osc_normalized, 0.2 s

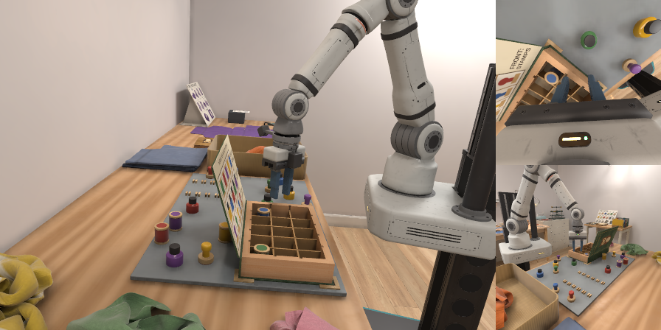R 409 278 88, 1 0 -100, -51 -86 -1, 36. Camera 286 1101 402, 24 -93 -29, -96 -27 7

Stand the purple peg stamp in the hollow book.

[-0.144, -0.261, 0.009, -0.001, 0.014, -0.013, 0.34]
